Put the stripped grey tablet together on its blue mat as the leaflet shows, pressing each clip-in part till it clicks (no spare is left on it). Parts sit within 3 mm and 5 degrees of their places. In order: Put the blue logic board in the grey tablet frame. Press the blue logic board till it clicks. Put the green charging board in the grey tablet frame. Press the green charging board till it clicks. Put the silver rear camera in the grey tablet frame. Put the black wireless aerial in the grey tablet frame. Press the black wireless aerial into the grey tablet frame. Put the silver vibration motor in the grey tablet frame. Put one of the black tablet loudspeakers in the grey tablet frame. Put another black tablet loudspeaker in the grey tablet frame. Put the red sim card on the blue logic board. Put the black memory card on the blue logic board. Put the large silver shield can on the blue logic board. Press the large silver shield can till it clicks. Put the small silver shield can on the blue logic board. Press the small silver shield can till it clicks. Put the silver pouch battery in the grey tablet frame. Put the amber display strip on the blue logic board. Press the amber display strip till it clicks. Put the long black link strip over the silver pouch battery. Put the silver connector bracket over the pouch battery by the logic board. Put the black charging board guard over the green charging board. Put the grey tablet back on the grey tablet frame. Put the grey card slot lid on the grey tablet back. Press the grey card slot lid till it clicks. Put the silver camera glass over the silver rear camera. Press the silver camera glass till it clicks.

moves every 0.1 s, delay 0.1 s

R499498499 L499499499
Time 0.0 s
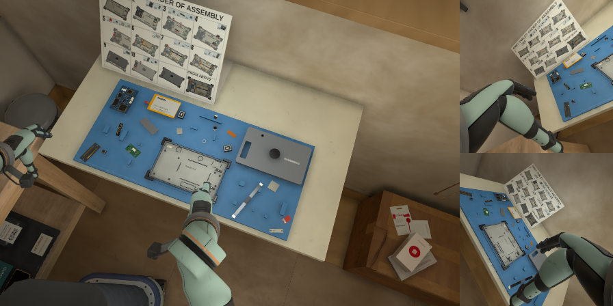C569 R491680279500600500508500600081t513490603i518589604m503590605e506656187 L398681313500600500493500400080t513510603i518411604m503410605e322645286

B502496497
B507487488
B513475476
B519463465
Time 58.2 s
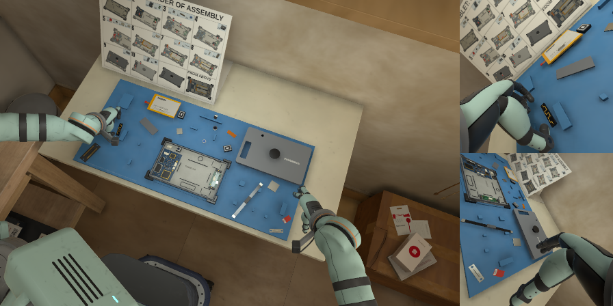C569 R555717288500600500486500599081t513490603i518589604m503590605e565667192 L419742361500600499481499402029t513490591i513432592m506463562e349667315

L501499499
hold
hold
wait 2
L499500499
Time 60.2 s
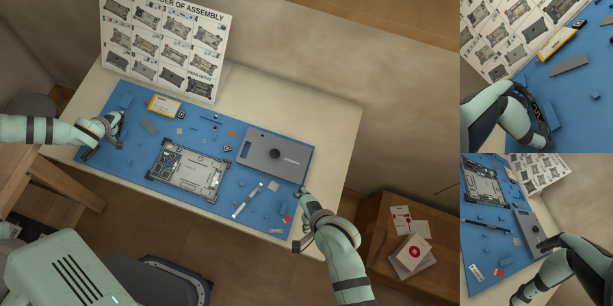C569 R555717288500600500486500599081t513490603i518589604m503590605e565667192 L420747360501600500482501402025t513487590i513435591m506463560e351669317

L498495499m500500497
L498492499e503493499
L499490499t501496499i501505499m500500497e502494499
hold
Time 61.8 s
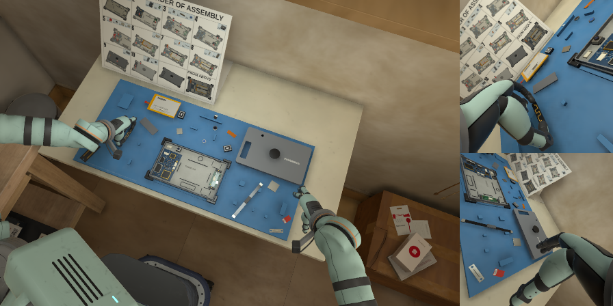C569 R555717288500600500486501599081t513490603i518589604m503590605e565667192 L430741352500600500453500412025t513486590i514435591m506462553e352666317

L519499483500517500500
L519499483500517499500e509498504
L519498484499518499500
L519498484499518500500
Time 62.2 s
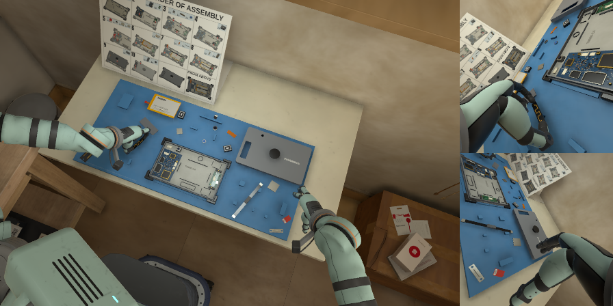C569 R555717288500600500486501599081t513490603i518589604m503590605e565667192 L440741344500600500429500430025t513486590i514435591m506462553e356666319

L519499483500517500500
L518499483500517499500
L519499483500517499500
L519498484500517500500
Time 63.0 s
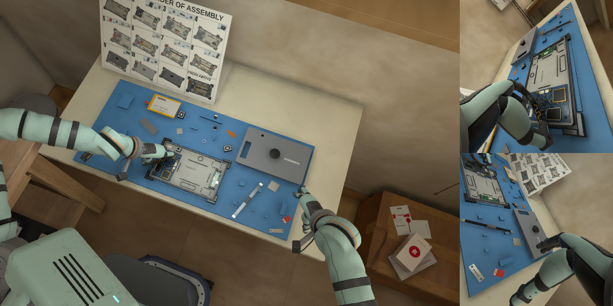C569 R555717288500600500486501599081t513490603i518589604m503590605e565667192 L457741329500600500403500476025t513486590i514435591m506462553e368665323

L519499483500518500500e521499505
L519498483500518499500e521502505
L519498483500517499500
L518499483500517500500
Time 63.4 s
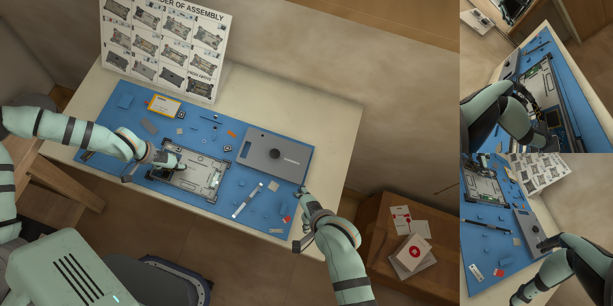C569 R555717288500600499486501599081t513490603i518589604m503590605e565667192 L465741323500600500400500500025t513486590i514435591m506462553e374665324

L518498484500518500500
L518499483500518500500
L517499484500516499500
L514500487500513499500
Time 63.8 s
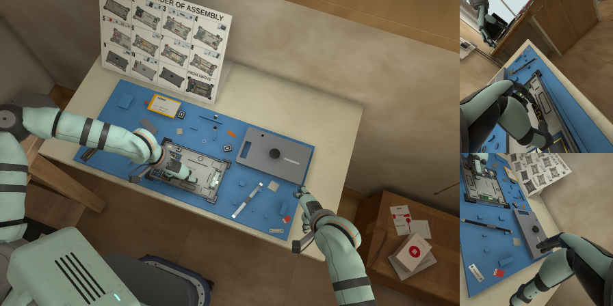C569 R556717288500600500486500599081t513490603i518589604m503590605e565667192 L474741315500600500404500529025t513486590i514435591m506462553e384672327

L509504491500509500500
L504508495500505500500
L500505498
hold
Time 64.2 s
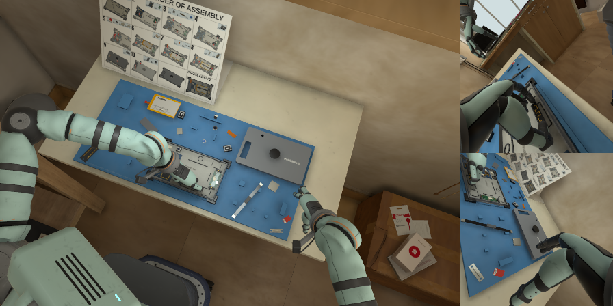C569 R556717288500600500486500599081t513490603i518589604m503590605e565667192 L477744313499600500407499538025t513486590i514435591m506462553e388676328

hold
L499499499
hold
L499501499
L498504499
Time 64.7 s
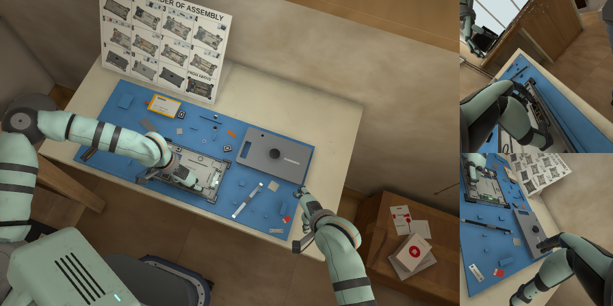C569 R556717288500600500486500599081t513490603i518589604m503590605e565667192 L477744313500600500407500538025t513486590i514435591m506462553e388676328

hold
L499500499t500497499i500504499
Lt500499500i500501500
Lt500501500i500499500
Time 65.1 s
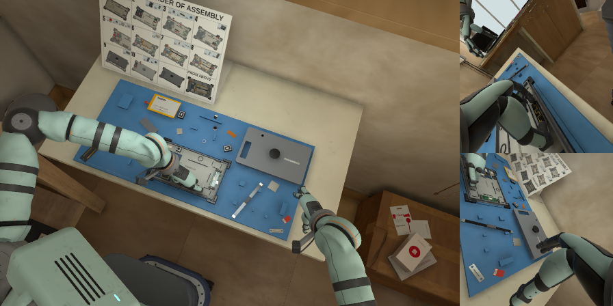C569 R556717288500600500486500599081t513490603i518589604m503590605e565667192 L477745313500600500407500538026t513487590i514435591m506462553e388677328

Lt499501500i500498500
Lt499502500
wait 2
L499495500i500499500
L499490500t500502500e501493498
L499488501t501501500m500501503e500493498
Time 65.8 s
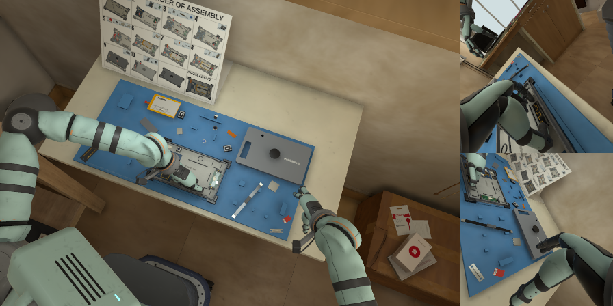C569 R556717288500600500486501599081t513490603i518589604m503590605e565667192 L477744313500600500407500538028t512488591i513433591m506462553e388676328

L500488503m500501506
L500493502m500502506
Lm500500505
Lm500500504
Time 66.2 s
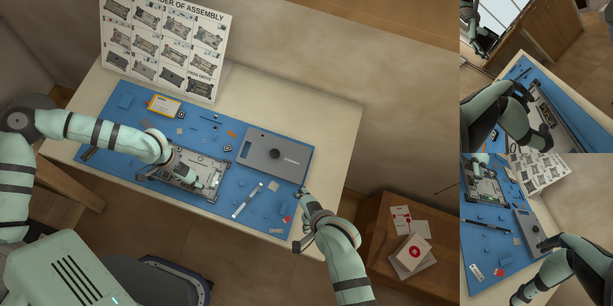C569 R556717288500600500486501599081t513490603i518589604m503590605e565667192 L478741314500600500407500538028t513489591i513433591m506464559e388674327

hold
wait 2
L498499499
hold
L498499500
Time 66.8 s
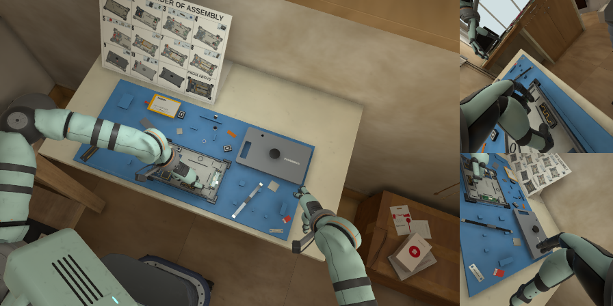C569 R556717288500600500486500599081t513490603i518589604m503590605e565667192 L477741314500600500407500538028t513489591i513433591m506463562e387674327

hold
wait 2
L500504498t501495500i500505501
L500508497
L500506498i500505500
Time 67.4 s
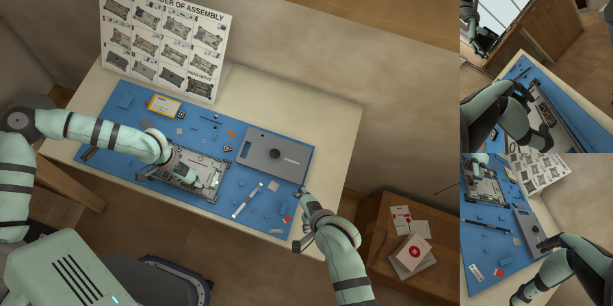C569 R555717288500600500486500599081t513490603i518589604m503590605e565667192 L477742314500600500407500538027t513488591i513434591m506463562e388675327

Lt500498500i500505500
L499500499t500498500i501505500
L498501499i501505500
L499502499t500498500i500505500
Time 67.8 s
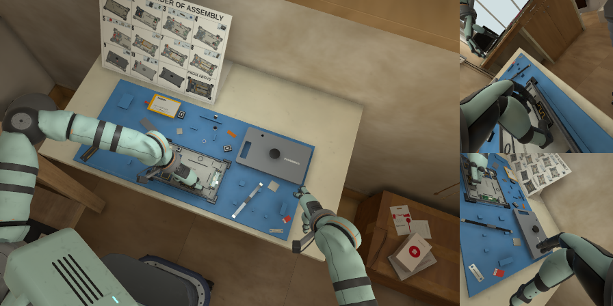C569 R556717288500600500486500599081t513490603i518589604m503590605e565667192 L478744313500600500407500537018t514483591i514441592m506463562e388676327

L499502500t500496500i500505500
Li501505500
Lt501496500i501505500
L498500499t501496500i501505500
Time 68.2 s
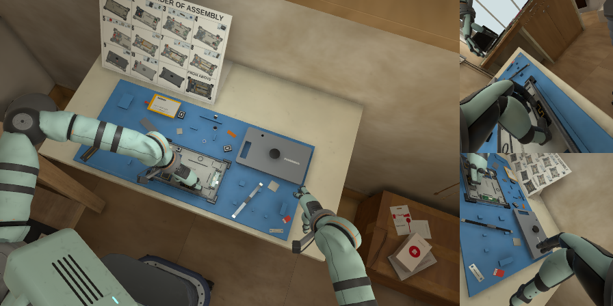C569 R556717288500600500486500599081t513490603i518589604m503590605e565667192 L478745313500600500407500538011t514479591i515447591m506463562e388676328

L497499498t501496500i500504501
L497499498t501496500
Lt500496500i500502500
Lt500496500i500501500
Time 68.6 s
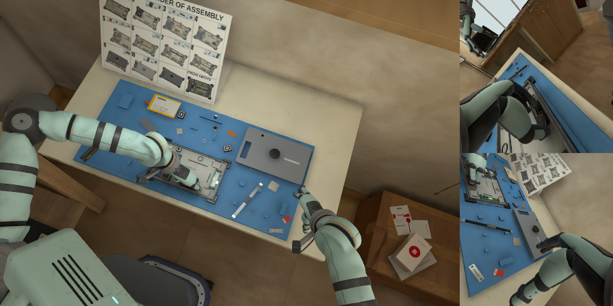C569 R556717288500600500486500599081t513490603i518589604m503590605e565667192 L477745313500600500407500538005t515475591i515452592m506463562e388676328

L500500498t500496500
L500499499t500496500
L500499501t500500499i500501500
L499499502t500498499i500503499m500500499
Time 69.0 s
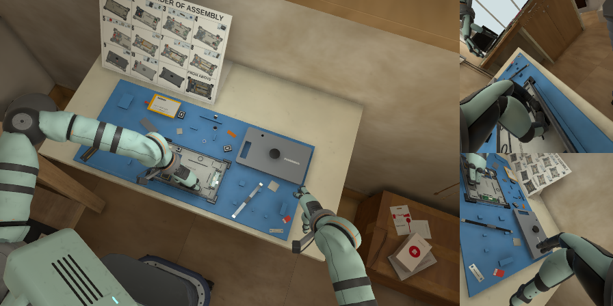C569 R555717288500600500486500599081t513490603i518589604m503590605e565667192 L478745313500600500407500538000t515471591i516453591m506463562e388676328

L497499500t501497498i501504498m500500497
L496499499
L497499497t500499501i500497501m499500502
Li499496502m500500502
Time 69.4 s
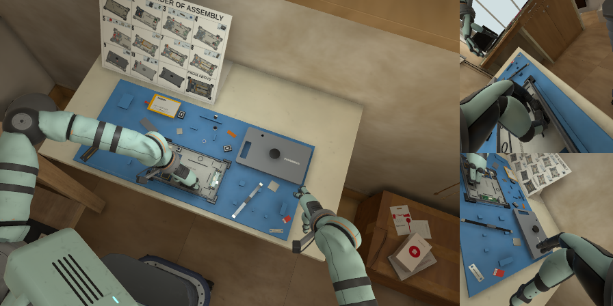C569 R556717288500600500486500599081t513490603i518589604m503590605e565667192 L477745313500600500407500538000t515468589i516456590m506463559e388676328

L499498499m500500502
Lt499502501i499496502m500500501
L500496500t500505500i499493501
L500492502i499493501
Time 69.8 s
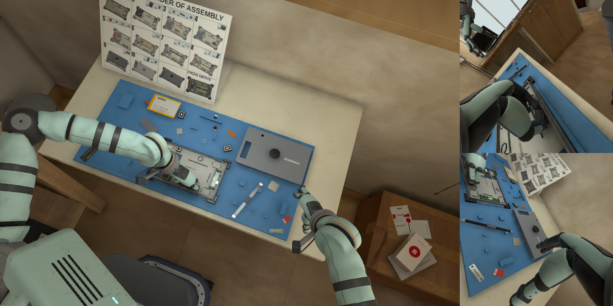C569 R556717288500600500486500599081t513490603i518589604m503590605e565667192 L477745313500600500407500538000t515469590i515452592m505464562e388676328

L501490503t500503500i499496500
L501490502i500500499
L500493501
L499496500i500501500
